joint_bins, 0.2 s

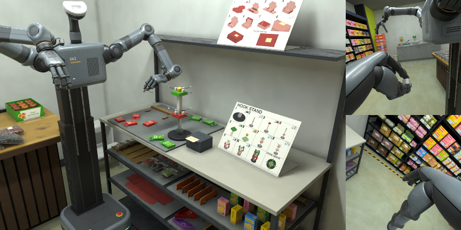R joints 1 122 16 124 100 -56 46, 524 -303 520, 0 0 -100, 100 0 0, 96, tips 17 -13 122, 29 106 123, 6 107 125, -18 107 121. L joints 24 118 -77 110 -7 83 69, 261 336 326, -43 -51 -74, -31 86 -41, 2, tips 17 -33 124, 24 -57 125, 6 -45 63, -14 -43 56. Torso joints 858. Base. Camera 1685 -734 806, -69 63 -35, 67 74 -1

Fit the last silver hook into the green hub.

128 128 128 128 128 128 128 255 128 128 128 128 128 128 128 128 128 128 128 128 145 99 154 109 109 148 152 0 128 128 128 128 128 128 128 128 128 128 128 128 128 128 128 128
